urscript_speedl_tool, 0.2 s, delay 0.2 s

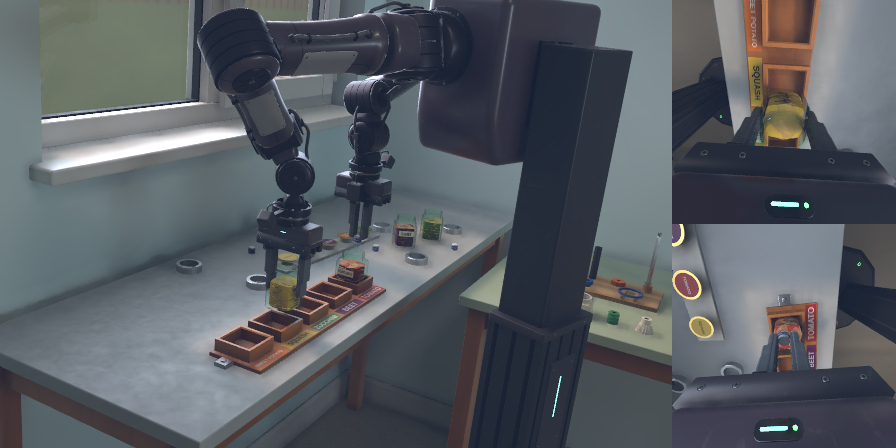R 93 477 1517, 0 100 0, 86 0 -51, 15. L -43 510 1264, 0 100 0, -85 0 52, 56. Base. Camera 1421, 3 29 96, 100 -9 0

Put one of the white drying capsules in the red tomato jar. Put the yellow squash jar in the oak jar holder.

speedl(in_tool([-0.012, 0.000, 0.005, 0.00, 0.00, -0.02]), a=5) # right
rq_move(231) # right
speedl(in_tool([0.010, 0.001, 0.005, 0.00, 0.00, 0.00]), a=5) # left
rq_move(151) # left
set_base([0.000, 0.000, 0.00])
